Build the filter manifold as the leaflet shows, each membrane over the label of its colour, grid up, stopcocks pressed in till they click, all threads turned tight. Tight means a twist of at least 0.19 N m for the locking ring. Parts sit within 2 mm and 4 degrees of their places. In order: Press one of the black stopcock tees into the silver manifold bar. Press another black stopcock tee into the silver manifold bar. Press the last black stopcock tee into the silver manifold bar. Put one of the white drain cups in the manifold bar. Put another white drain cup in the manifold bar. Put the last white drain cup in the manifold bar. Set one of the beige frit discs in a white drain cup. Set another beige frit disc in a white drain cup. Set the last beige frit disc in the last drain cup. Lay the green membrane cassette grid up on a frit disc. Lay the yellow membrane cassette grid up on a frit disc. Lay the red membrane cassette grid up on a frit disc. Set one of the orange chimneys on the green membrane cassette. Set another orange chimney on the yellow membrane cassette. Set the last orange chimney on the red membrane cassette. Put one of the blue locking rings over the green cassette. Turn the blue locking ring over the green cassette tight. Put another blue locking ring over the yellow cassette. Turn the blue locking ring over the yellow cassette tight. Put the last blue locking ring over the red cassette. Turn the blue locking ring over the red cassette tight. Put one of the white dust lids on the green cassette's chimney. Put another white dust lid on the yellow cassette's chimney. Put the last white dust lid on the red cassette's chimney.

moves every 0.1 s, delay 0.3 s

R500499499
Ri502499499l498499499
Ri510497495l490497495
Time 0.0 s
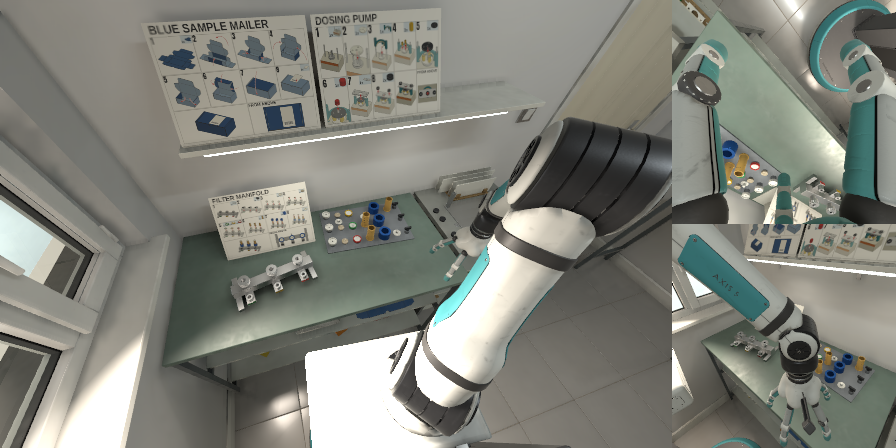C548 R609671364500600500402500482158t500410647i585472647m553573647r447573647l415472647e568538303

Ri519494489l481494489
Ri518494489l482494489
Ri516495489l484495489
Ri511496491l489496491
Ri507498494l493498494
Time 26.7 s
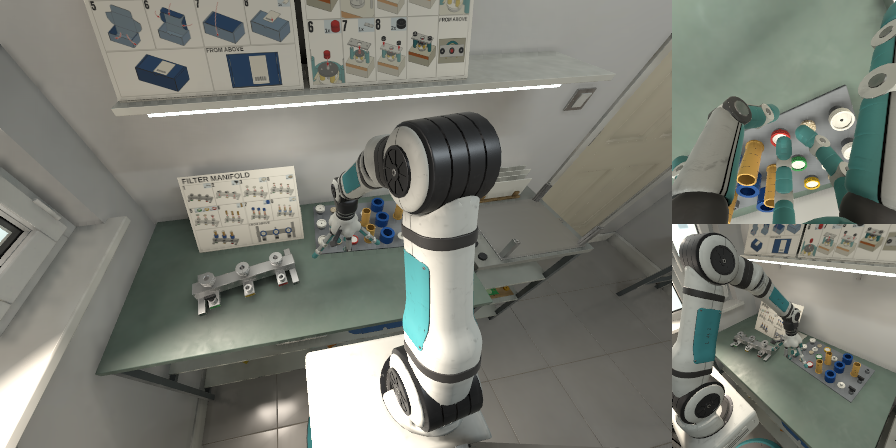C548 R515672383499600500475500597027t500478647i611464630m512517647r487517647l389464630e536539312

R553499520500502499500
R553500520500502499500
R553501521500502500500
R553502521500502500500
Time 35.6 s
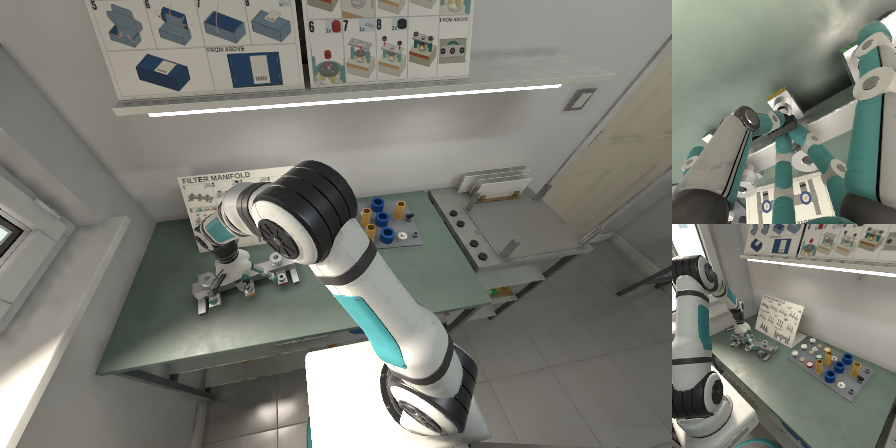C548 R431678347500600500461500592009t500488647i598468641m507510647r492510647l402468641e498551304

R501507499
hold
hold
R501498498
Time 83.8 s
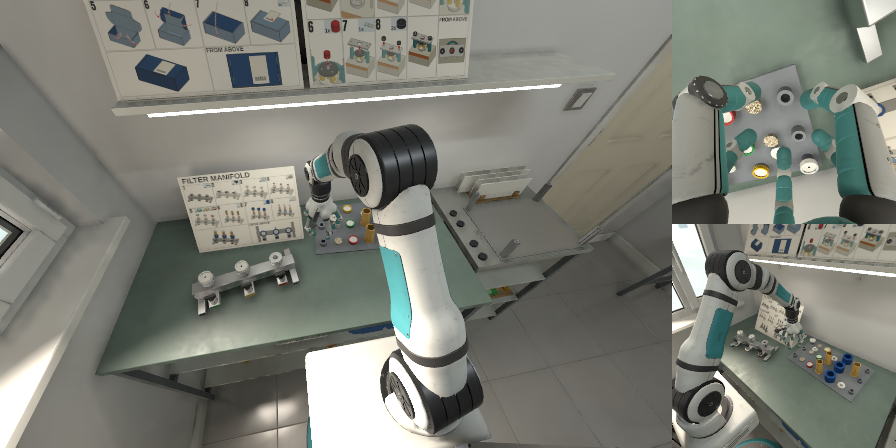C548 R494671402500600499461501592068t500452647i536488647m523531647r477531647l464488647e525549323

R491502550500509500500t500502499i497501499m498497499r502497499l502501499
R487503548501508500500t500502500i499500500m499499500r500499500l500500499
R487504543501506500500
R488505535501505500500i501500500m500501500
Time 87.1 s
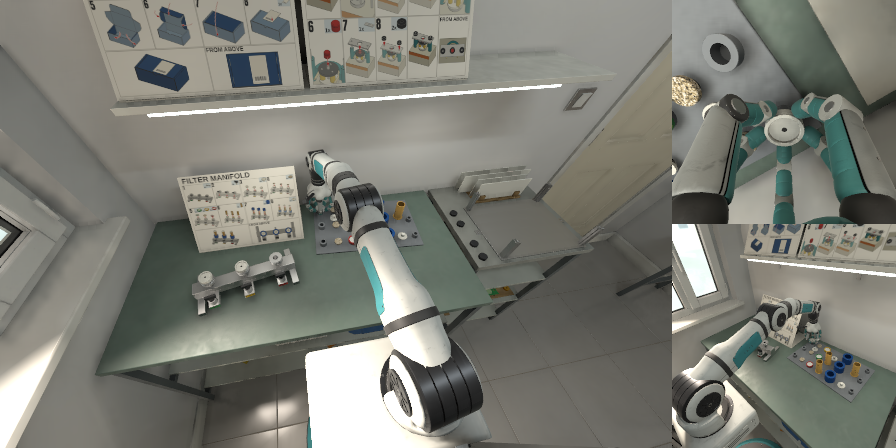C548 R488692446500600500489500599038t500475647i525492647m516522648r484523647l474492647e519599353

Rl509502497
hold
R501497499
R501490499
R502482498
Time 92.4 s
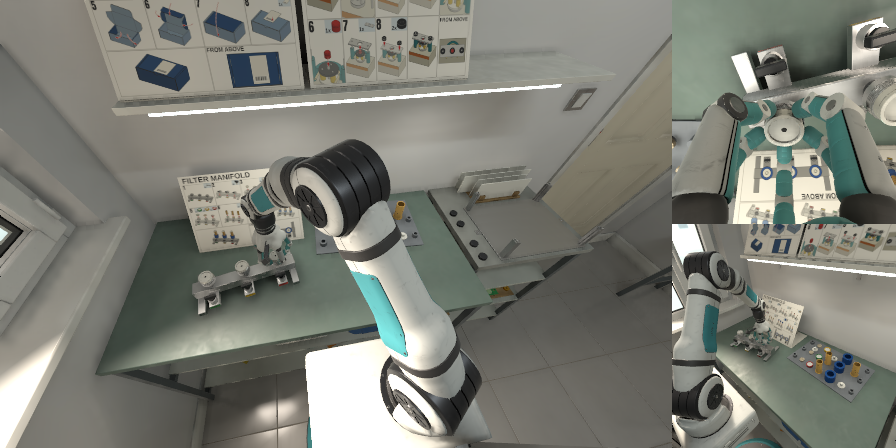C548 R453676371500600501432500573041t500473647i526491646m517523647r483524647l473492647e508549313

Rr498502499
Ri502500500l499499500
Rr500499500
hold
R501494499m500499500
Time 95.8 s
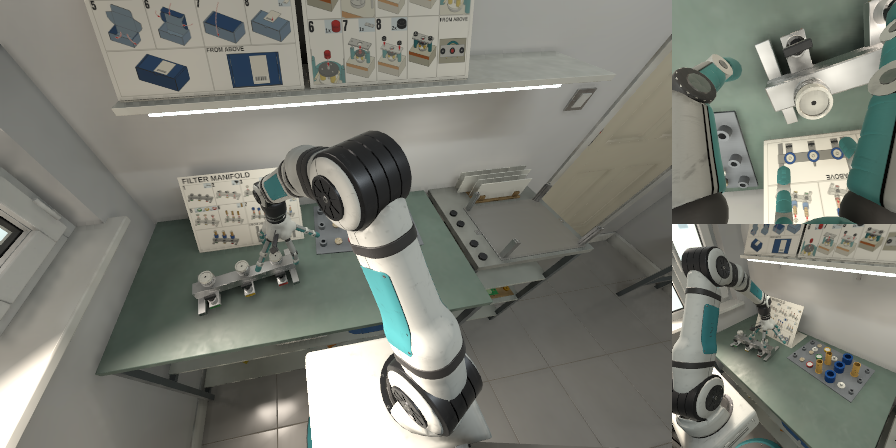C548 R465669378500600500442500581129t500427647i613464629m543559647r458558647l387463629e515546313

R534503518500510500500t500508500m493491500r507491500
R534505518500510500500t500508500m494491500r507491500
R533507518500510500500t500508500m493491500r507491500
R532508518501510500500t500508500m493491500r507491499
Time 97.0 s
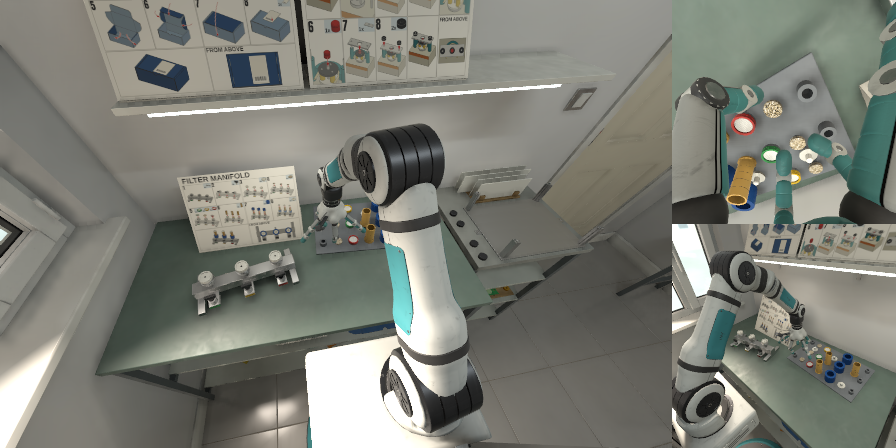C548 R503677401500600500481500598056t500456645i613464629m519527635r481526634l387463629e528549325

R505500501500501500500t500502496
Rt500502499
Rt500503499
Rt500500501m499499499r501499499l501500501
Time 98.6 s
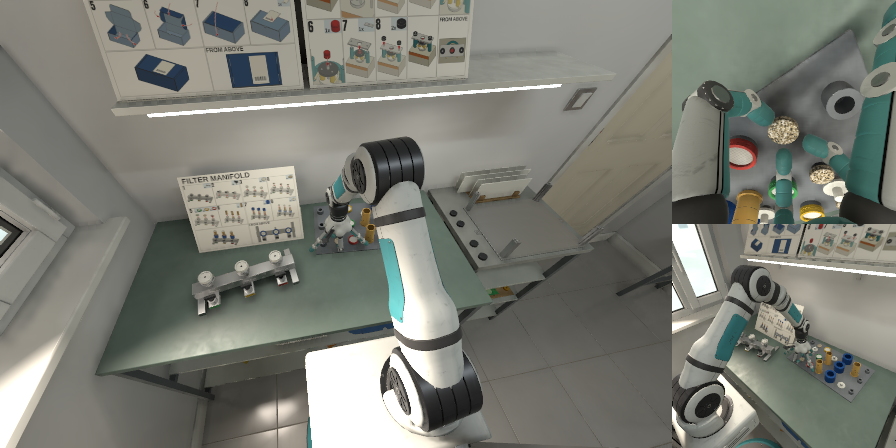C548 R508698403501600500485500599041t500472632i612464630m517523632r483523632l390464632e528560336

Rt500504500i502499498m498498500r502498500l498499498
Rt500505500m497497501r503496500
Rt500505500m497496500
Rt500504500m497496500r503496500
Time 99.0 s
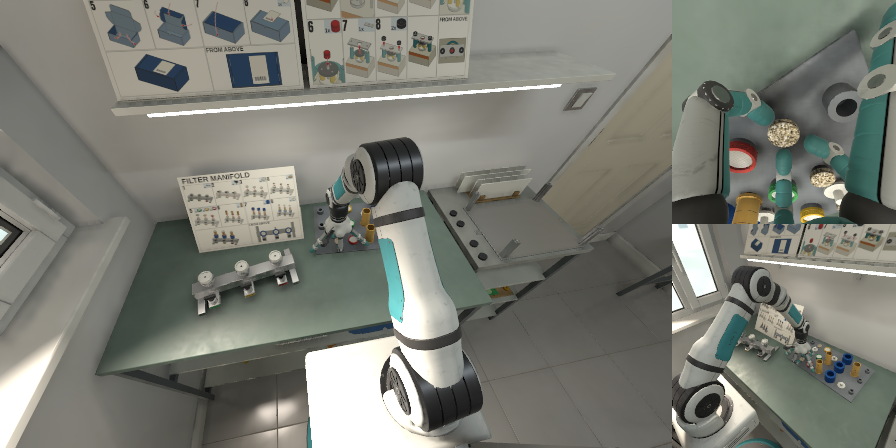C548 R508698403501600501485499599042t500472633i611464631m517524632r483523632l388464630e527561336

Rt500504500m497496500r503496500
Rt500504500m497496500r503496500
Rt500499500m499498500r500500499
Rt500501498i499500500m499499498r501498498l501500500
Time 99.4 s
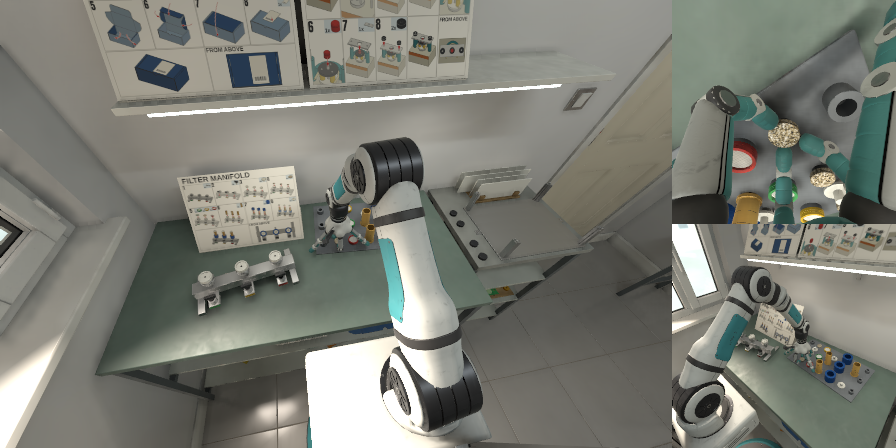C548 R508698403501600501485499599030t500478633i613463629m514519632r486519633l387463629e527561336

Rt500503497i496501503m499498497r502497497l504501503
Rt500503498i495502504m499499499r501498499l506502505
Ri497501502l506502505
Rl506502504
Ri502500499l506502504
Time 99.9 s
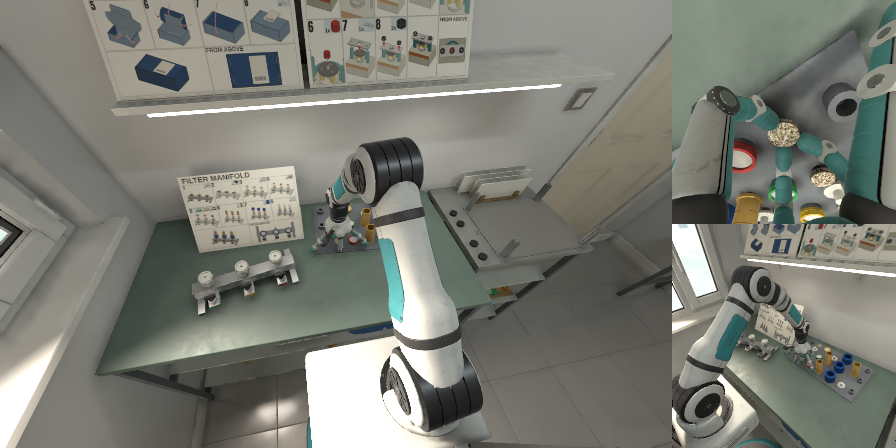C548 R508698403501600501485499599028t500478632i609464632m513518632r487518632l389464631e527561336

Rl504502503
hold
R501497499i501500499m499498499r502498499l503501502
R501493499l503501503
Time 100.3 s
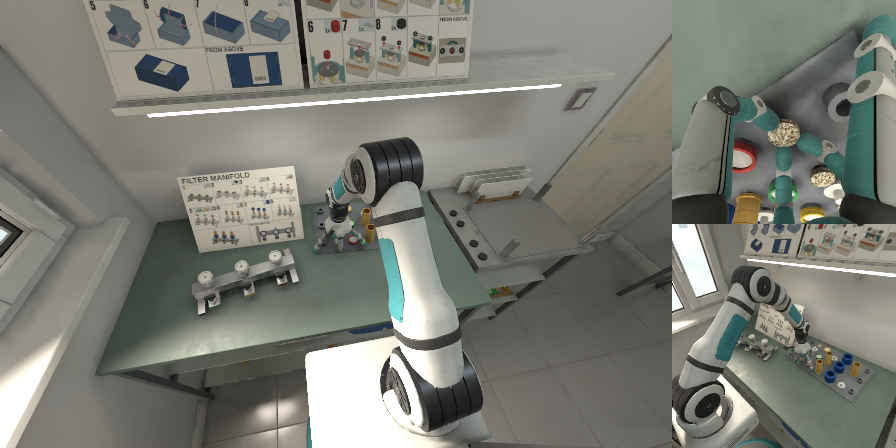C548 R508698403501600501485499599028t500478632i603466637m513518632r487518632l397466637e527560336

R501489499i499500501l503501502
R501486499t500502499i497501502l503501502
R497482498500499500500
R490476494500497500500i498500501
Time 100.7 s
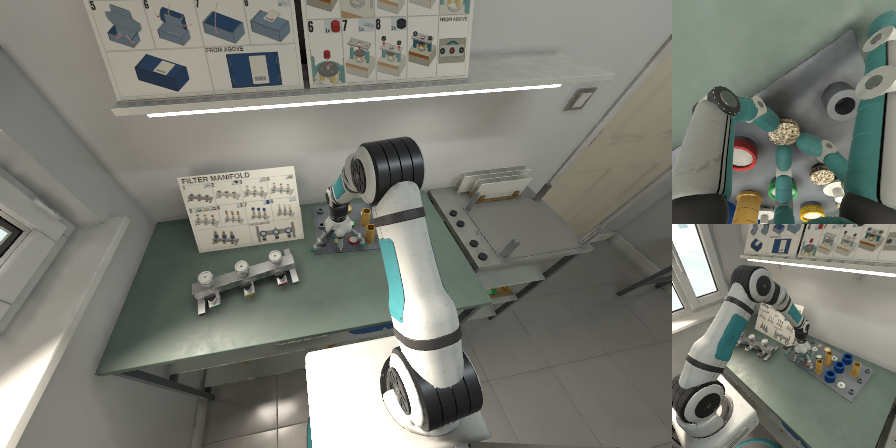C548 R508697403501600501485499599027t500479632i605466636m513518632r487517632l400468639e528560336

R480471489500495500500i497501501r501498499
R469470484499492500500
R462470481499491500500i496501502
R459469479500490500500
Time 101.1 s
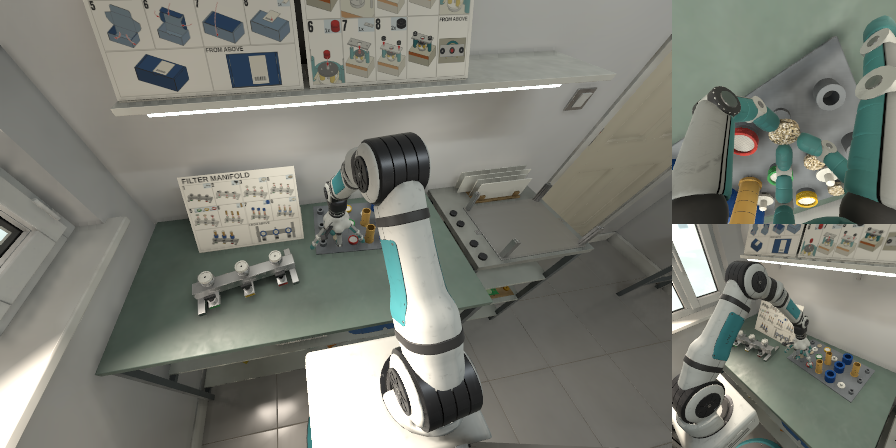C548 R505688401501600501483499598027t500479632i602467638m513518632r488517632l402469641e527554330

R458470478500489501500i498501502l501500501
R458472478500489501500i498501502
R456478478500489500500m499498498l502500501
R454487477499489500500i498500501r501497498
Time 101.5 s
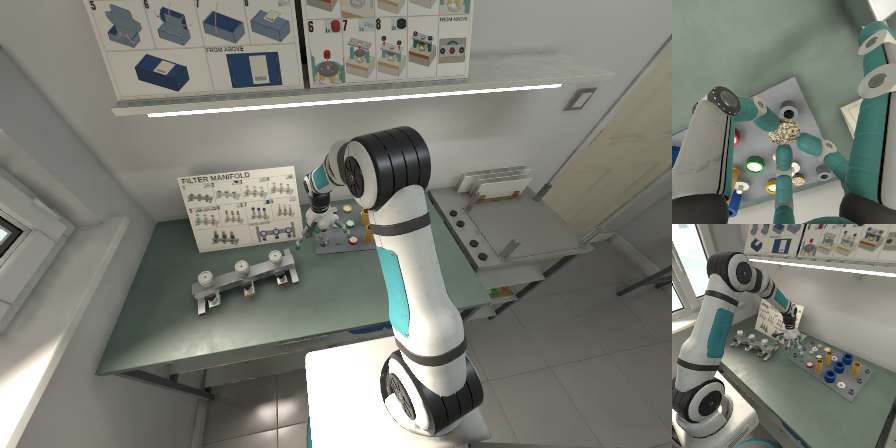C548 R488675394501600501469499595027t500479632i598468640m513518632r488517632l403469641e522548320

R452493476499488500500i498500501
R451495476500488501500i499500500m499498499
R451495475500488501500i501500499r501498499l499500499
R452495475500488501500i502499498l498500499
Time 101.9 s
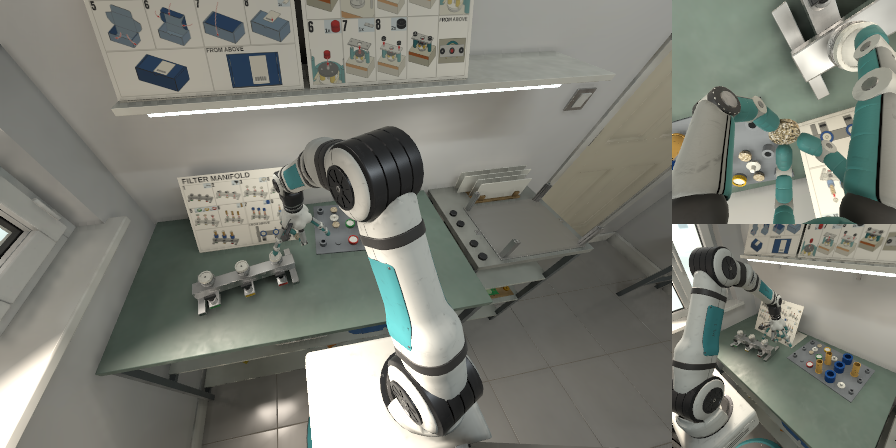C548 R471668385501600501455500589027t500479632i596469642m513518632r487517632l404469642e517546316

R451495475500487500500i503499498
R451495475499487500500l498499499
R452496476499488501500
R452495476500488501500
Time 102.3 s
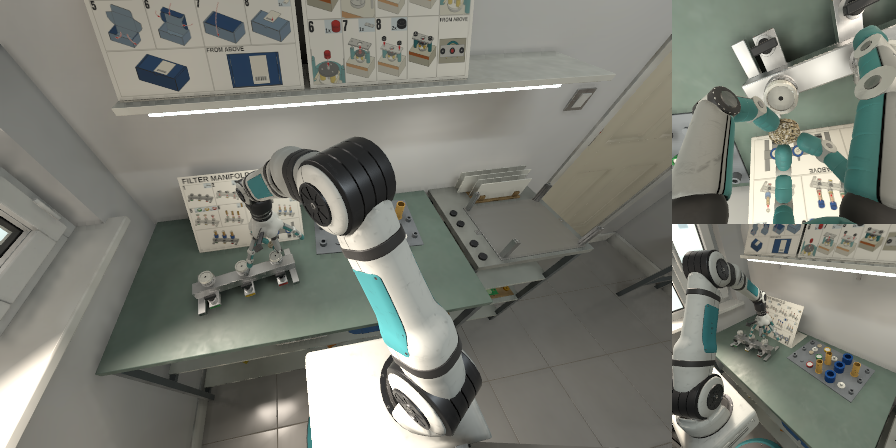C548 R447666373501600501438500578027t500479632i596469641m513518632r487517632l403469641e506549311

R451495475500488501500
R451495475500488500500t500501500i502500499l499500499
R454495476500488500500
R457495478500489501500
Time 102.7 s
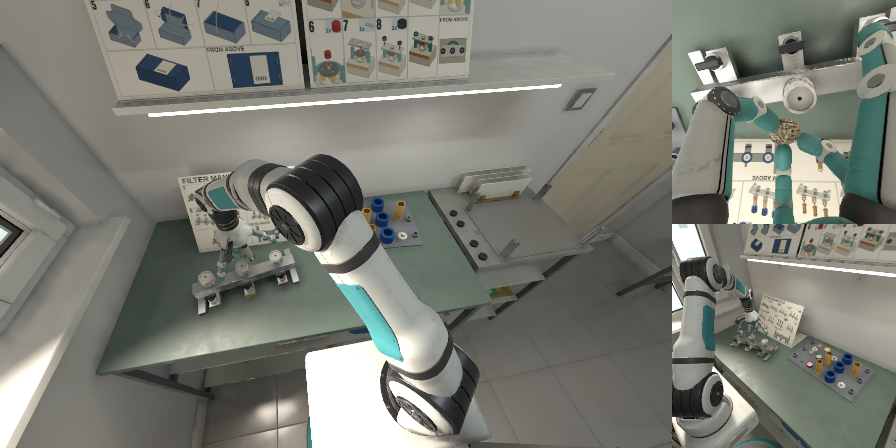C548 R428664364501600500426500567027t500479632i598468640m513518632r487517632l402468641e499553309

R464496481500491501500
R474497486500493501500
R485498492500496501500
R495498497
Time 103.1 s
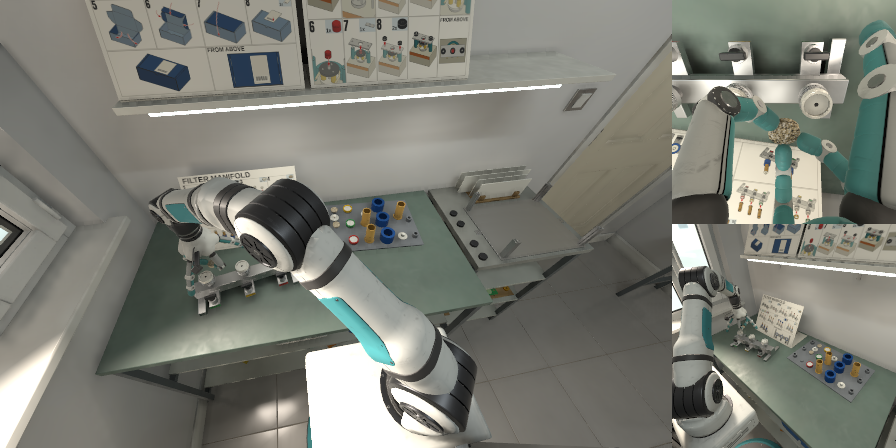C548 R407663354501600501415501553027t500479633i599468640m513517632r487517632l402468640e488561306

hold
hold
R502509499
R502519500
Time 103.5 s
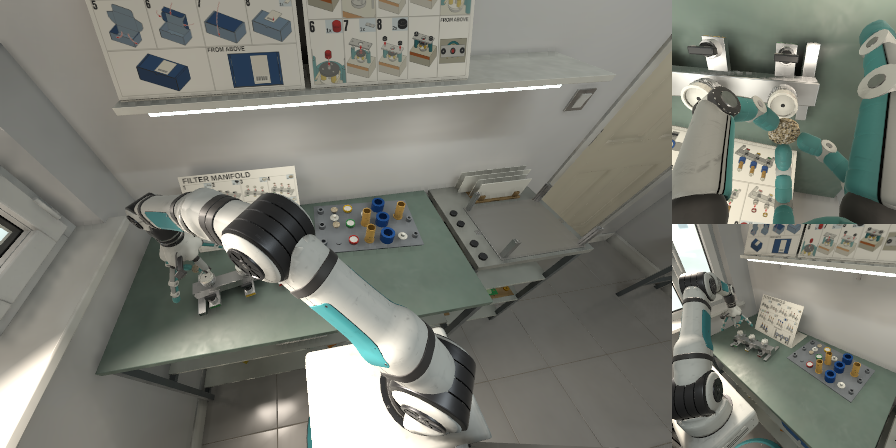C548 R399662351500600501412500547027t500478633i599468639m513517632r487517632l401468640e484565305

R502523501
R502519501
R502515499
R502510499
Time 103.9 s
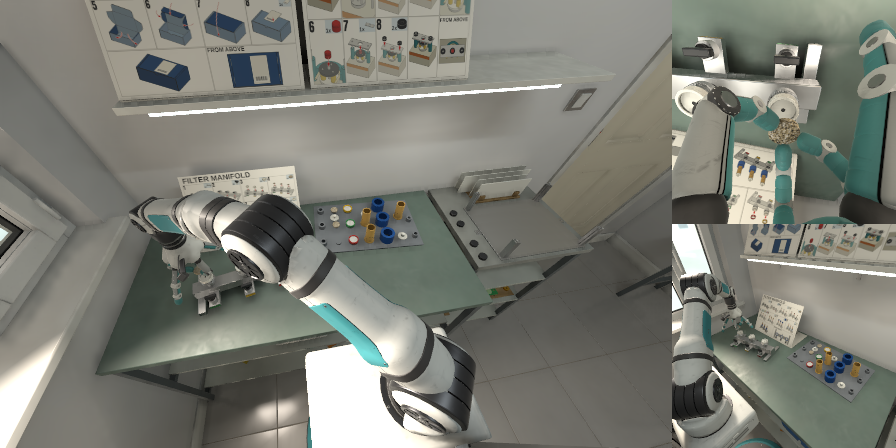C548 R399667351500600500412500547027t500478633i599468639m513517632r487517632l401468640e483566306

R502507499t500503499r502499499l499500500
R502506499
R501503499
hold
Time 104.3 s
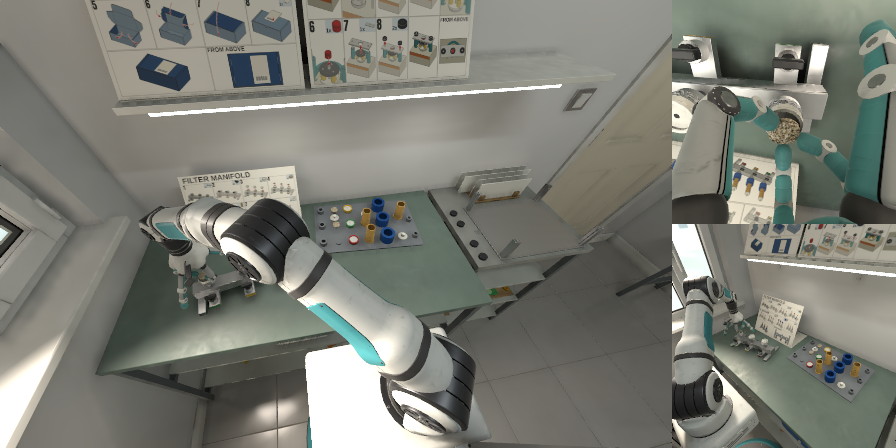C548 R399674351500600500412500547027t500478633i599468639m513517632r487517632l401468640e482569307

hold
Rt500502499m499499500r501499500
Rt500501500r500499500
Rt500499500m500501500r500501500
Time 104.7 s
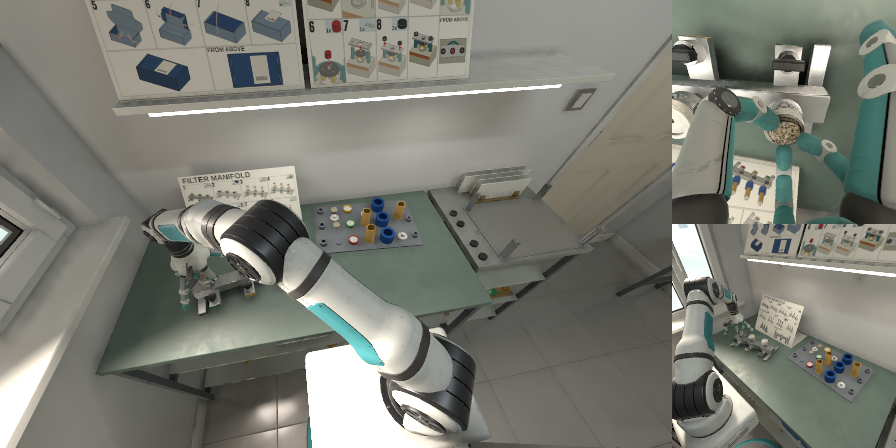C548 R399676351500600501412500547027t500479633i599468639m513517632r488517632l400468640e481570307

Rm501501500
Rt500499500r499501500
Rt500498500m501501500r499502500
Rt500496500m502503500r498503500
Rt500491500i504498497m504505500r496505500l496499497
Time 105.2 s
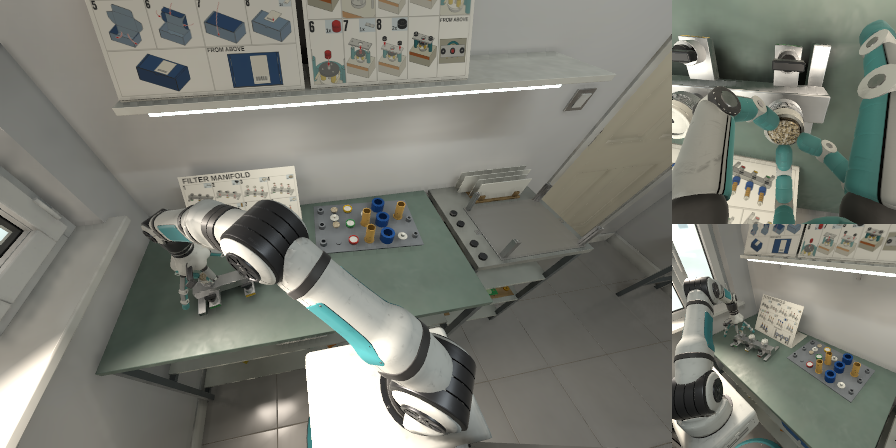C548 R399676351500600500412500547028t500478633i599468639m514518632r487518632l400468640e481570307

Rt500491500i509497494m503504500l492497494
Rt500493500i509497493l490497492
Rt500499500i508497493l492497493
Rt500502500i506498495l494498495
R501497499t500501500
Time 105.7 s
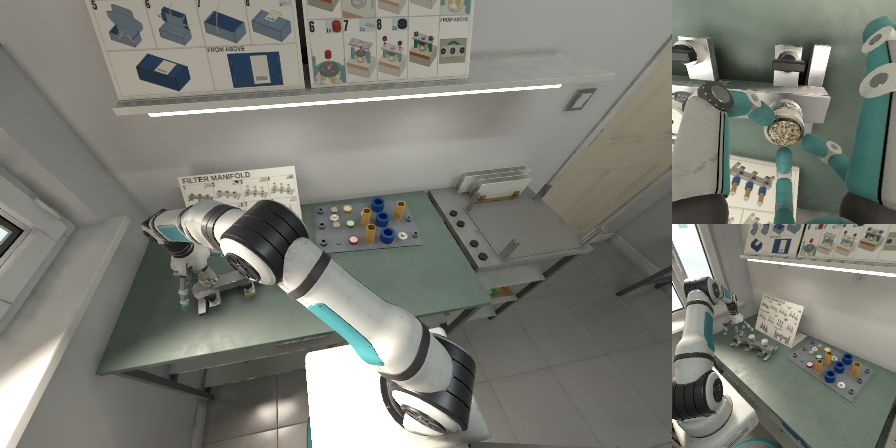C548 R399676351500600500412500547040t500470633i603466637m516522632r484522632l397467637e481570307

R501489500t500501500l498499498
R502481500t500501499i499500501m499499499r501498499l501500500
R507478503499501500500t500499500i500500499m499500500r500499500l500500499
R513480507499503500500t500500501m500501500r500501500
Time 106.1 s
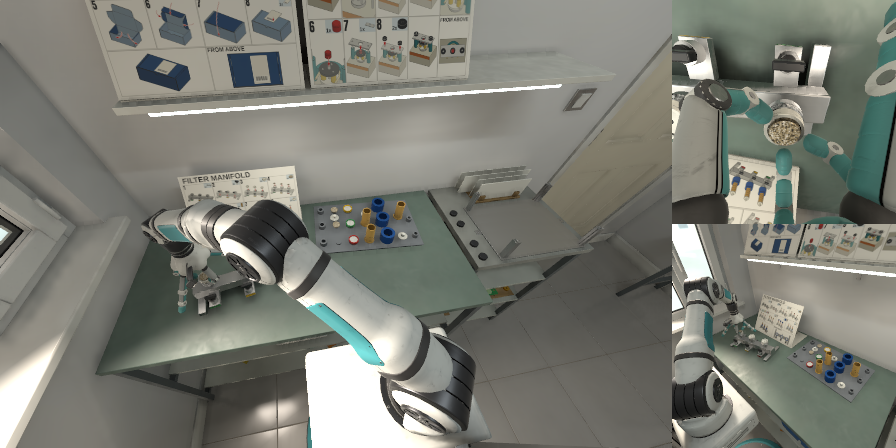C548 R399675351500600500412500547043t500469633i613463629m517523632r483523632l387463629e482569307

R523488514500505500500t500501500i500500499m499499500r501499500l497499497
R532495521500507500500t500503498i499500501m498497499r502497499l499500499
R539500526500509500500t500502500i504499496m500500501r500500501l496499496
R543500529500511500500i504499496m501501501r499501501l496499496
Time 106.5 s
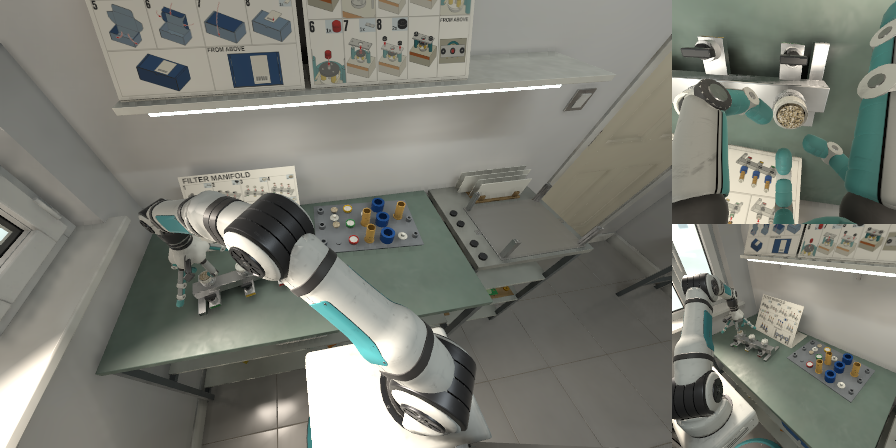C548 R403667354500600500413500550042t500469633i610464632m516523632r483523632l391465633e486564307

R545500530501511500500l496499496
R546501529500510500500i502499498
R545501529500510500500
R545500530500511500500
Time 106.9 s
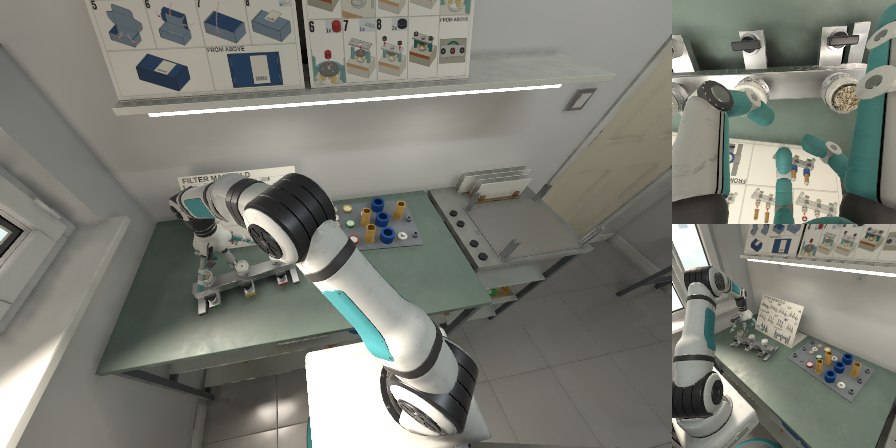C548 R420667365500600500421500562040t500472633i609464632m516522632r484522633l392465633e495558312

R545500530500511499500i504499496
R545500530501510499500l496498496
R545501530501510500500
R545501529500511500500i503499498
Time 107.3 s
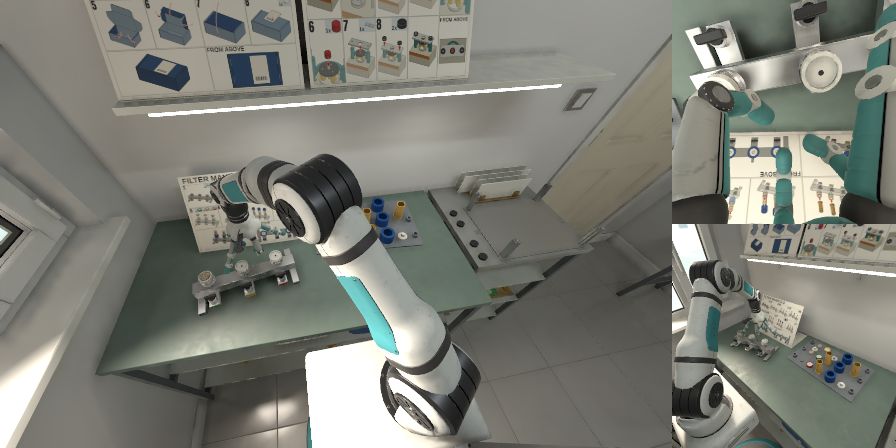C548 R439668379500600499432500573040t500472633i609464632m516523633r484522633l392465634e503555317

R545501529500511500500
R545502530500510500500i503499497
R545505530500510500500l496499496
R544507529501511499500
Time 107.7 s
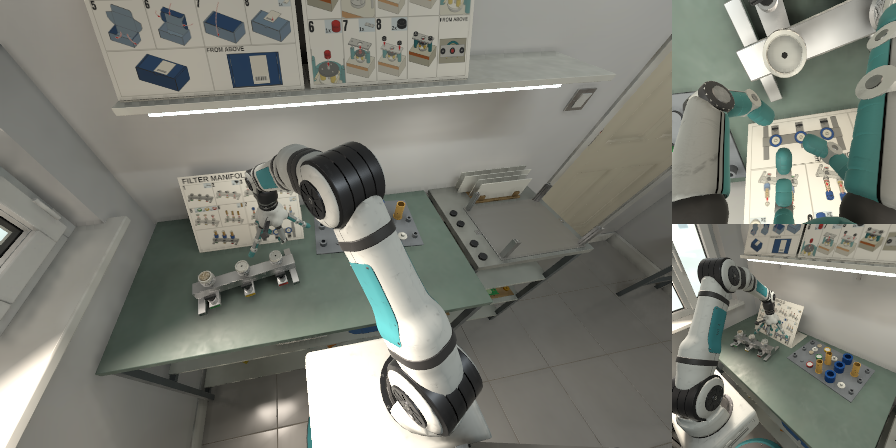C548 R455669390500600500443500582040t500472633i610464632m516523633r484522633l391464633e509554321

R544508529501511499500
R544508529500510500500
R544508529500510500500
R544507529501510500500
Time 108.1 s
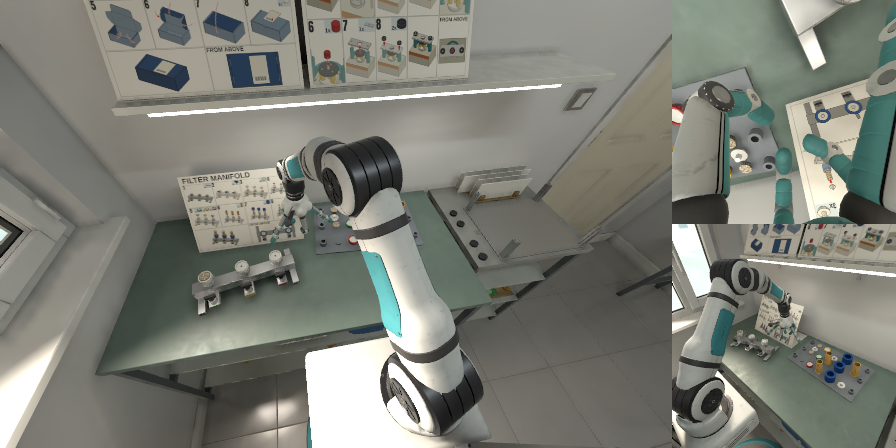C548 R474671403500600500457500590040t500472633i613463629m516523633r484522633l391464633e516555327

R541507527501510500500
R537506524500509500500
R528505518500506499500
R519503512501504499500
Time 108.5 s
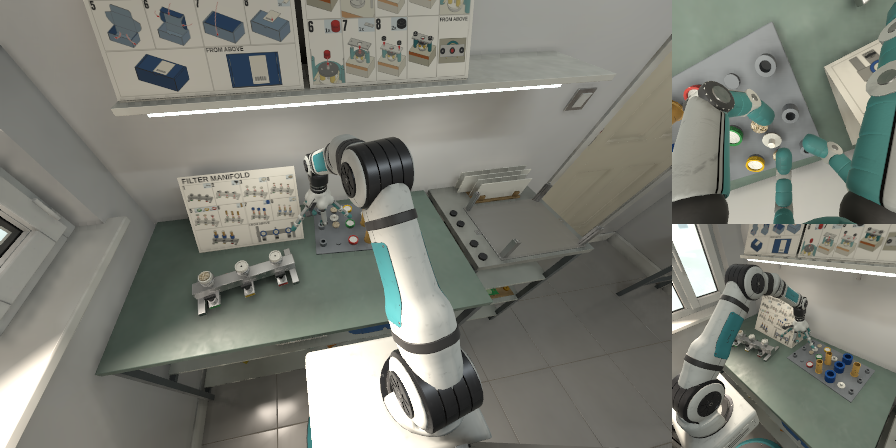C548 R495675418499600500473500596040t500472633i613463629m516523633r484522633l391464633e525561336

R510501506
hold
hold
hold
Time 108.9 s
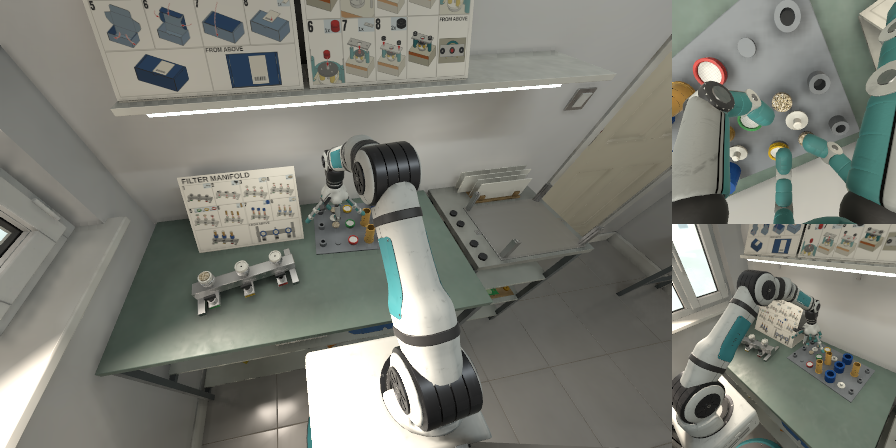C548 R505678425500600500481500598040t500472633i613463629m516523633r484522633l391465633e529564340

R501508499500502500500t500499500m501501500r499501500
R501518498500503500500
R501528498500504501500
R501531499500504501500
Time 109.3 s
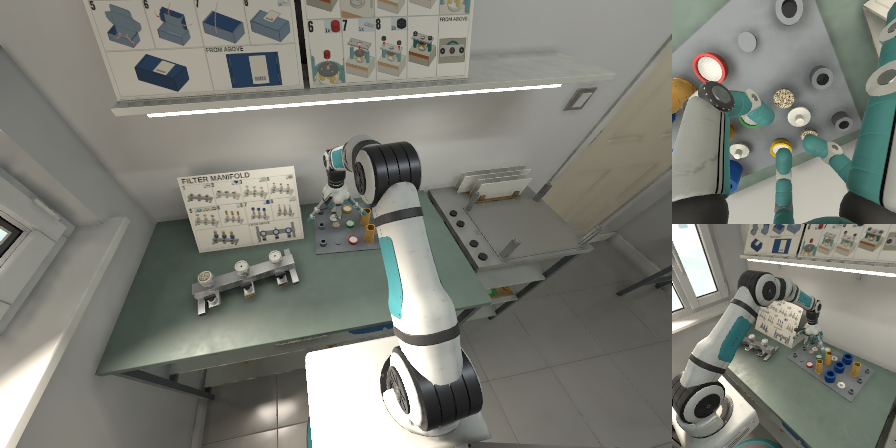C548 R506678426500600500481500598040t500472633i613463629m516523633r483522633l391465633e529564340

R501529499500503500500
R501524499500502500500
R501518498
R501513499
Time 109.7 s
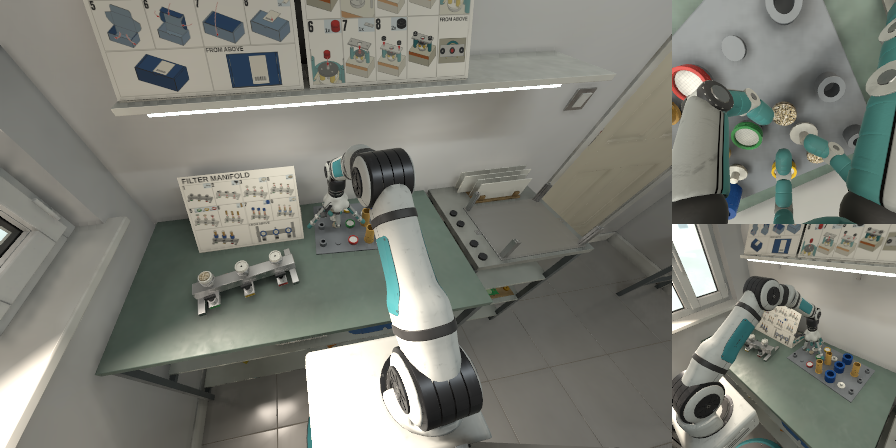C548 R506692425500600500488500599042t500471633i613463629m517524633r483523633l391465633e527571344

R501506500501500500500
R501502499
hold
Rt500503500m499499500r501498500
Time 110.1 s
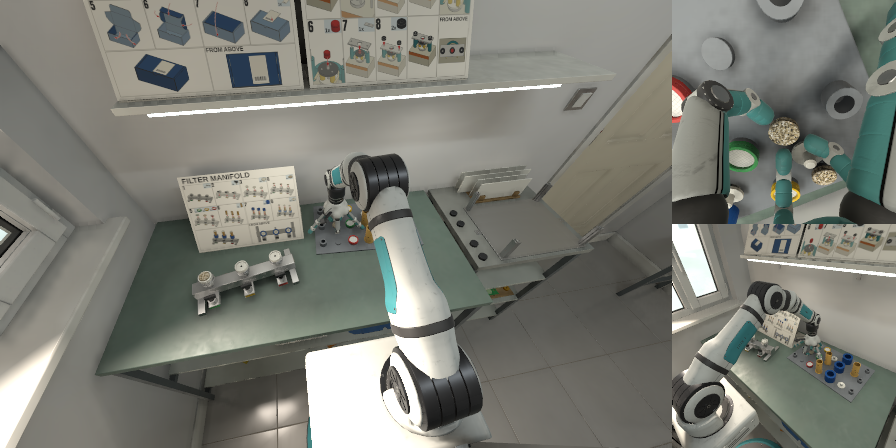C548 R506698425500600500488500599043t500471633i613463629m517524633r483523633l391464633e527574346

Rt500506500m497496500r503496500
hold
Rt500505500m497496500r504496500
Rt500505500m497496500r503496500
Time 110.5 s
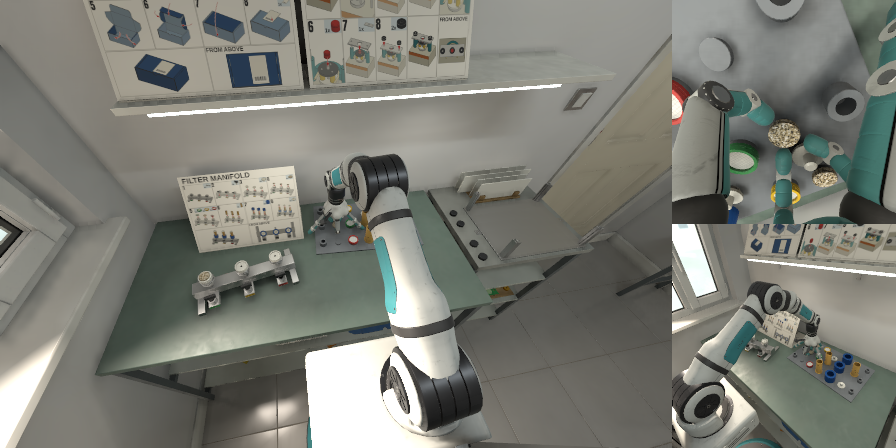C548 R506698425500600500488500599040t500472633i613463629m517523633r483523633l391464633e527574346

Rt500505500m497496500r503496500
Rt500499500m499498500r500499500
Rt500501498i499501501m499498498r502498498l497499497
Rt500503496i494502505m498497497r503497496l500501500
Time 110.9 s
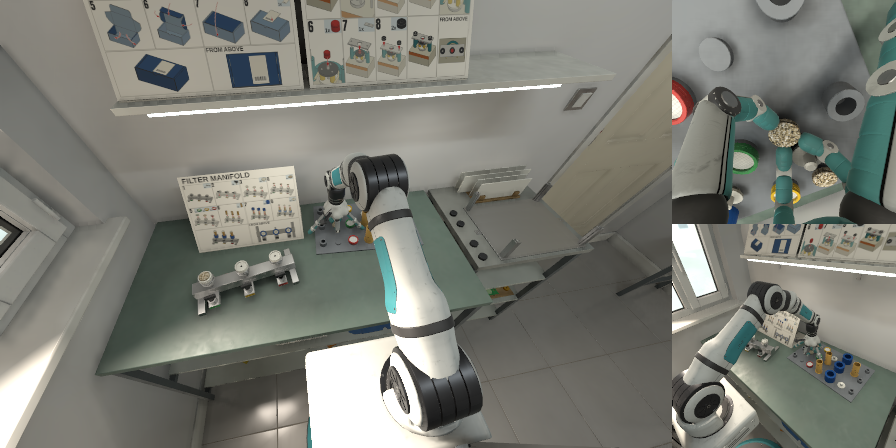C548 R506698425500600500488500599029t500479633i613463629m514519633r487518633l391464633e527574346

Rt500504497m498498498r502497497l503501502
Rt500504498i494502505r502497498l504501503
Ri494502505l502500502
Ri494502505
R501498499i494502504l499500499
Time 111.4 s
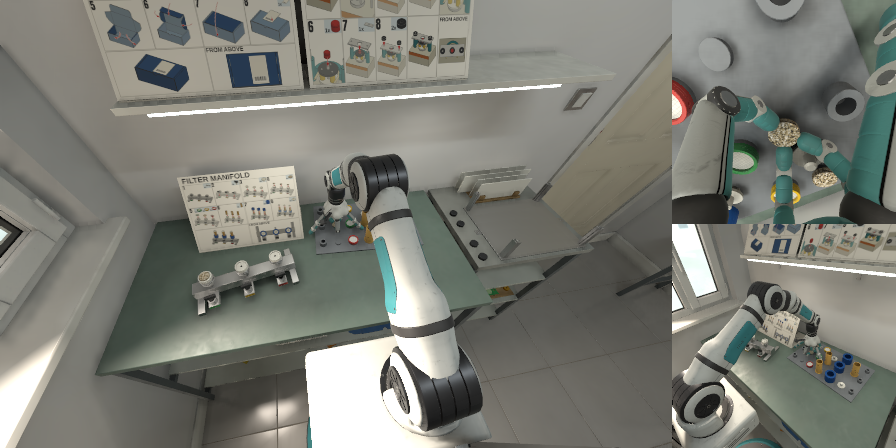C548 R506698425500600500488500599027t500479632i609465633m513517632r487518632l394466636e527574346

R501495499i494502504
R501491499i494502504l502501501
R501488499i494502503l504501502
R500486499l505501503
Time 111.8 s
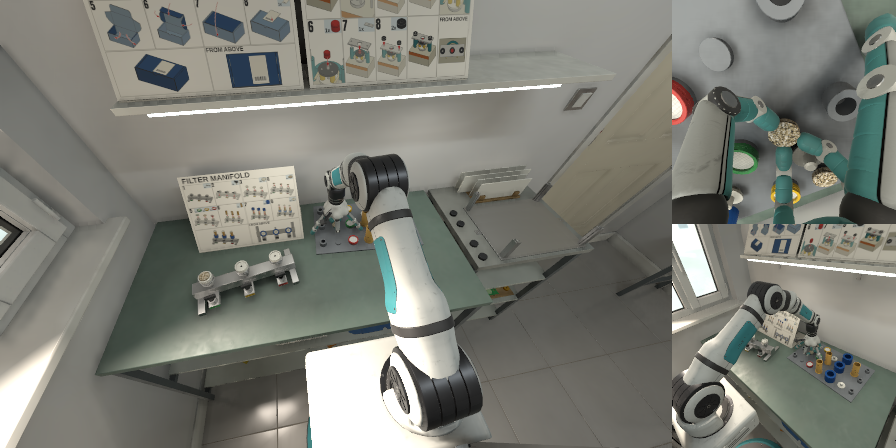C548 R506698425500600500488500599027t500479632i602467638m513518632r487518632l397466638e527574346

R496481496500498500500i497501501l505502503
R490477491500496500500l505502503
R480476483500493500500
R471478475500489500500
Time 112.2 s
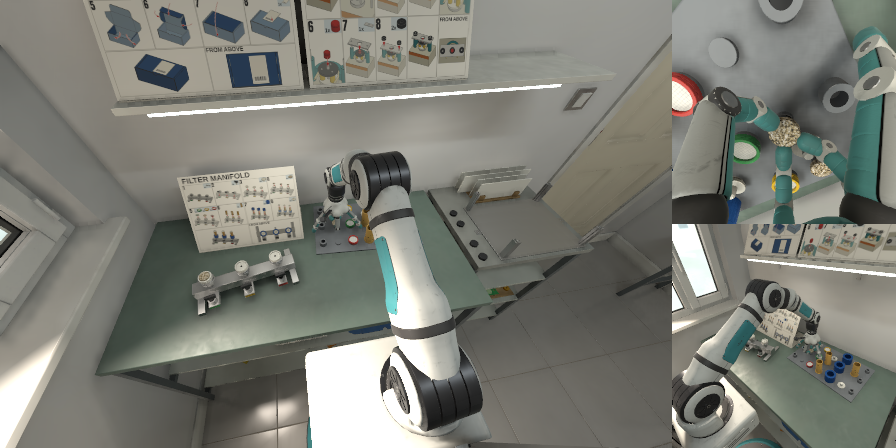C548 R505693425500600500488500599027t500479633i594470642m513518632r487517632l402468640e527570344

R466477471500487500500
R465477470499487500500
R464477470499486500500
R464477470500486501500
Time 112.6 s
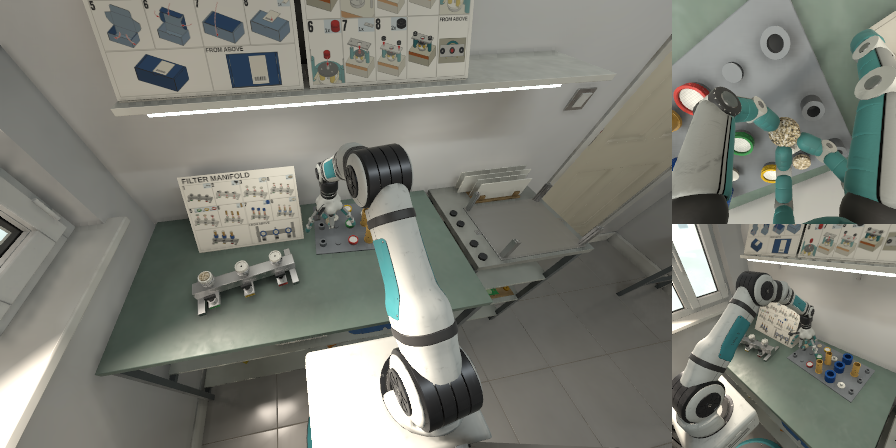C548 R497685418500600500478500598027t500479633i593470643m513518632r487517632l406469643e524564338

R464477469500486501500
R464478469499486500500
R462482468499486500500
R461487467500486500500
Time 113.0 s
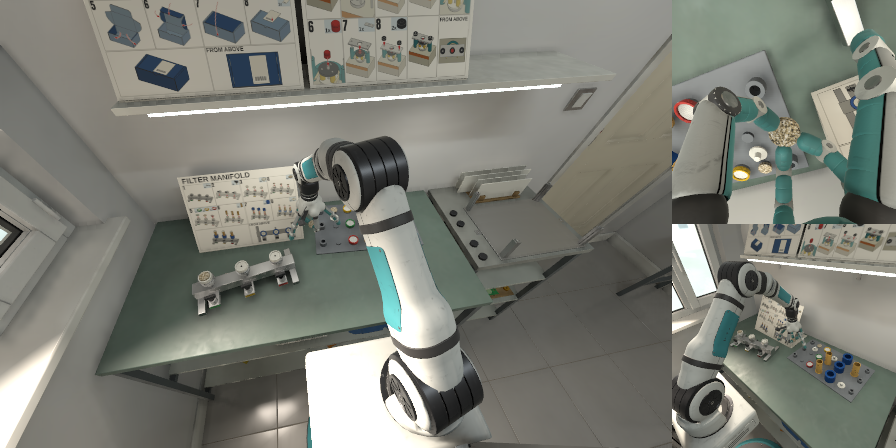C548 R481675406500600500458500591027t500479633i593470643m513518632r487517632l406470643e519556329

R461491467500485500500
R460492467500485501500
R460493467499485501500
R461493467499485500500
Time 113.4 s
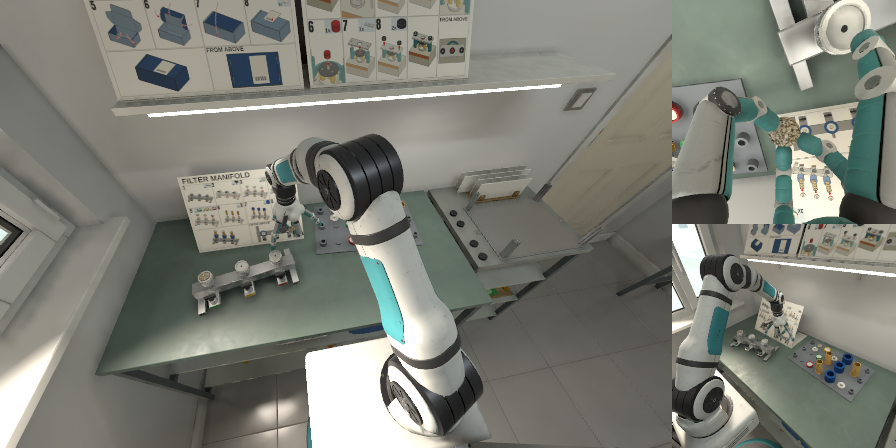C548 R464668392500600500440500580027t500479633i593470643m513518632r487517632l406470643e514551320

R461493467500485500500
R461492467500485501500m498497498r502498499l501500500
R464493469500487501500
R468494472500488500500
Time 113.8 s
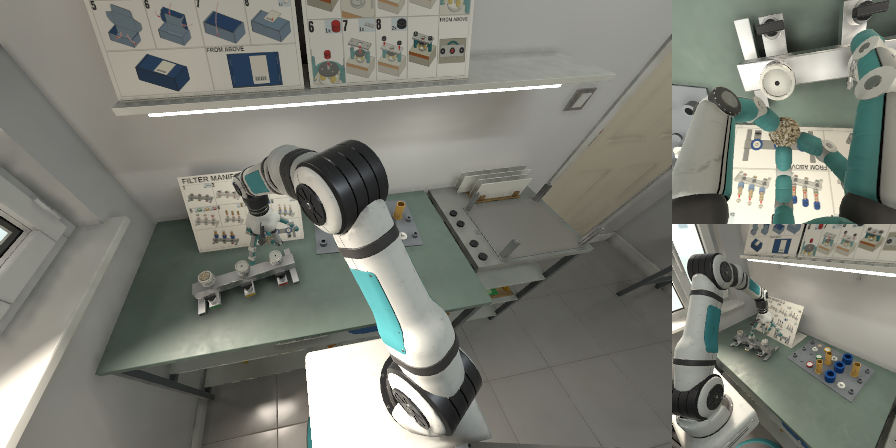C548 R447665378501600500423501564027t500479633i593470643m513518632r487517632l406470643e507550314

R475495479500491500500
R484496485499494501500
R493497493499497501500
hold
